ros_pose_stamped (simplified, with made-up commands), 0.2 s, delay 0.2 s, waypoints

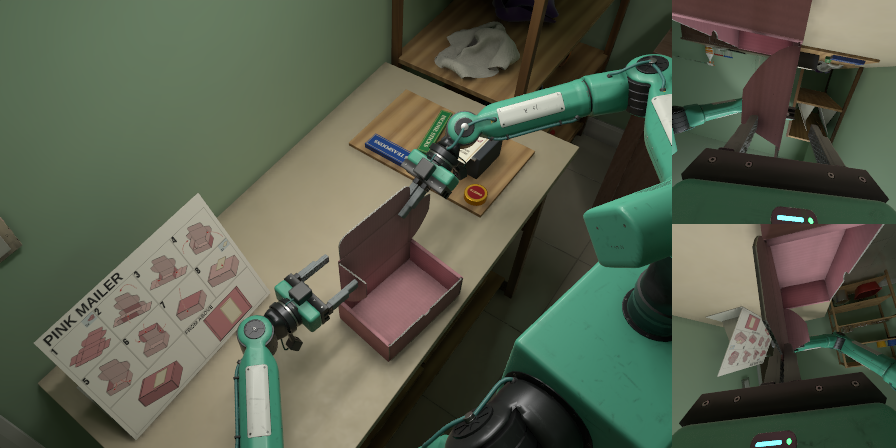R 562 -64 213, -3 86 -50, -100 -4 0, 2. L 555 125 179, 4 -100 -1, 100 4 -1, 75. Base. Camera -1 525 1253, 49 -36 -80, -65 -75 -6
right_pose: {position: {x: 0.5619, y: -0.0636, z: 0.2131}, orientation: {x: -0.625, y: 0.602, z: 0.359, w: 0.344}}
right_gripper: {position: 0.0024}
left_pose: {position: {x: 0.5548, y: 0.1245, z: 0.1793}, orientation: {x: 0.492, y: 0.512, z: -0.490, w: 0.505}}
left_gripper: {position: 0.0753}
base: {forward: 0.0000, left: 0.0000, turn_left: 0.000}

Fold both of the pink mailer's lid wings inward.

right_pose: {position: {x: 0.5627, y: -0.0624, z: 0.2139}, orientation: {x: -0.623, y: 0.604, z: 0.358, w: 0.346}}
right_gripper: {position: 0.0004}
left_pose: {position: {x: 0.5585, y: 0.0922, z: 0.1793}, orientation: {x: 0.494, y: 0.510, z: -0.490, w: 0.506}}
left_gripper: {position: 0.0033}
base: {forward: 0.0000, left: 0.0000, turn_left: 0.001}
